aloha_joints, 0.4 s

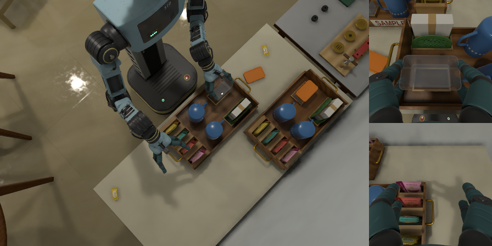R joints 14 18 13 128 22 -99 91, 517 -329 1003, 71 0 -71, 0 -100 0, 112, tips 18 -64 132, 19 65 131, -19 64 131, -19 -64 131. L joints 0 2 -42 125 -26 -90 124, 440 46 881, 68 0 -73, 0 -100 -1, 89, tips 19 52 132, 19 -53 133, -19 -53 132, -19 53 133. Torso joints 683. Base. Camera 569 -303 2021, -11 10 -99, 70 71 -1
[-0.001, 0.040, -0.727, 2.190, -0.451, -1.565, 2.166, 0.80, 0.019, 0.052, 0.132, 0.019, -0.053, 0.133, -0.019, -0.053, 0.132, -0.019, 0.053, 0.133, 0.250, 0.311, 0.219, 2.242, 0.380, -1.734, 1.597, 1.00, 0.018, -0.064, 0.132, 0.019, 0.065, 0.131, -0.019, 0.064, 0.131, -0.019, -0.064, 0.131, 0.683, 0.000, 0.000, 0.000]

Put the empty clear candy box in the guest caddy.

[-0.046, 0.075, -0.736, 2.126, -0.456, -1.456, 2.225, 0.67, 0.019, 0.047, 0.132, 0.019, -0.044, 0.134, -0.019, -0.044, 0.133, -0.019, 0.042, 0.134, 0.249, 0.310, 0.220, 2.242, 0.380, -1.733, 1.596, 1.00, 0.018, -0.064, 0.132, 0.019, 0.065, 0.131, -0.019, 0.064, 0.131, -0.019, -0.063, 0.131, 0.683, 0.000, 0.000, 0.000]
